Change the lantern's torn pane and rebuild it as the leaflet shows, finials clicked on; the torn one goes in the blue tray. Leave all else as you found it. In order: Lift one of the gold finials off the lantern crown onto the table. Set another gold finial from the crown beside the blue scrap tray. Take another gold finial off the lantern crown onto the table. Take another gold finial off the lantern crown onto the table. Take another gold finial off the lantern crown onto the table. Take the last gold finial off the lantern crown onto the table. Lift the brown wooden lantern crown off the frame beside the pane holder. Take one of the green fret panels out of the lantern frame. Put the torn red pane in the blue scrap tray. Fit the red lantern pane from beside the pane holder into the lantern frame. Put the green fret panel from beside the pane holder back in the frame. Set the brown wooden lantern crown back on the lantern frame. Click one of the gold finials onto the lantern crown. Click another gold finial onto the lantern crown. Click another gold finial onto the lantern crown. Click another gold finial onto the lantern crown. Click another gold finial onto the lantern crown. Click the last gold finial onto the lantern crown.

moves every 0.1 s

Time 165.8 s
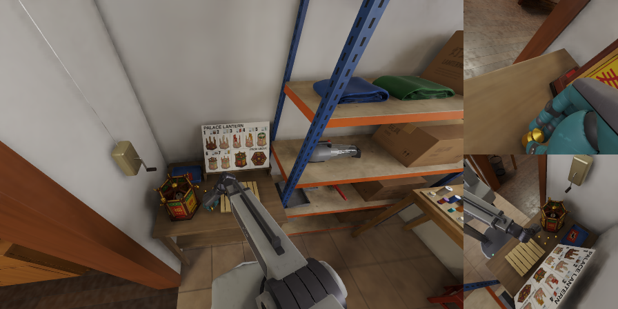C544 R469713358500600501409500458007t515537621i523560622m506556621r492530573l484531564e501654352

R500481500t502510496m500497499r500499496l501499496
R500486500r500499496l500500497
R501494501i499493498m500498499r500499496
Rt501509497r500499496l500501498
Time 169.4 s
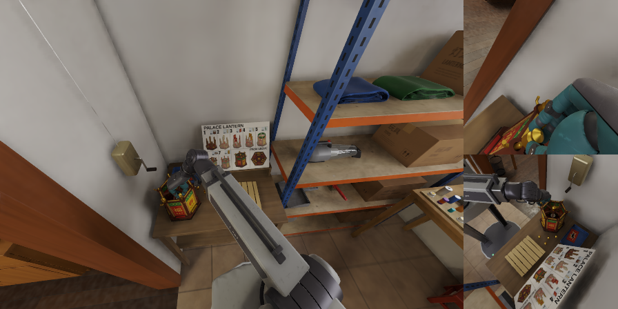C544 R438660349500600500403500475006t515536621i524560622m506556621r492529564l483531557e479611340

R501500501t502510497m500498500l501500500
Rt502509497i499493498
R500502501t503514495i498491498m500497499
R500507502499500500500
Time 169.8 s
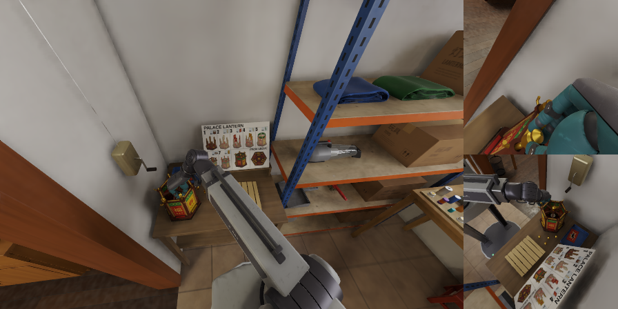C544 R438661349500600500403500475006t515536622i524559622m506555622r493529564l483531557e479611340

R500509502
R501508501t503513495
R501508501
R501508501
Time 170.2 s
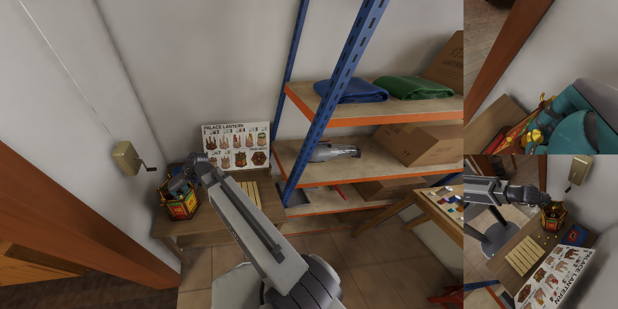C544 R438665349500600499403500475006t515536622i523559622m506555622r493529564l483531557e479615340

R501508501
R501508501
R501507501
R501506501
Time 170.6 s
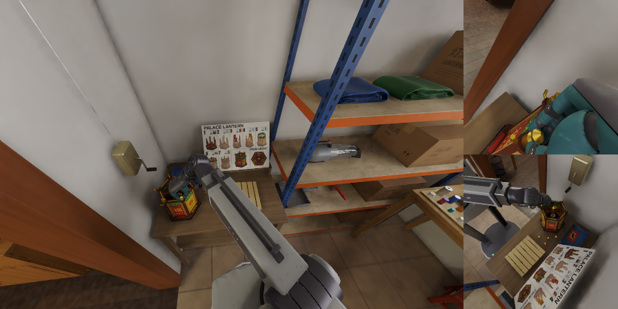C544 R438667349500600499403500475006t515536622i523559622m506555622r493529564l483531557e478617341

R501507501t503516494i498490497m500497498
R501507501t503518493i498489497m499496498
R501507501t504521490i498487496m499494497
Rt505523489i498486495
R501505501t504524489i498488497m500492496
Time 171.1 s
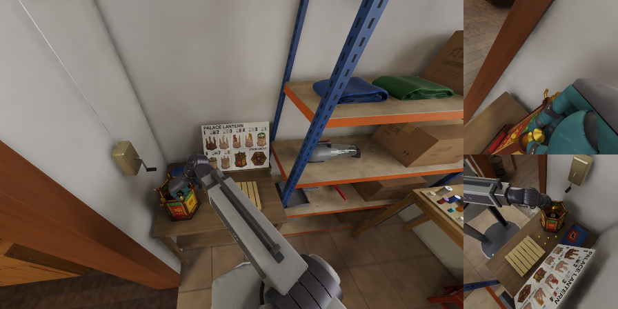C544 R437668350500600499403500475004t515537621i524559622m505554621r493529564l483531557e478618341

R501502501t504524489m500492496
R501499500t504524488i497487496
R501497500t504523489i497488496
R501496500t504522489m500493496
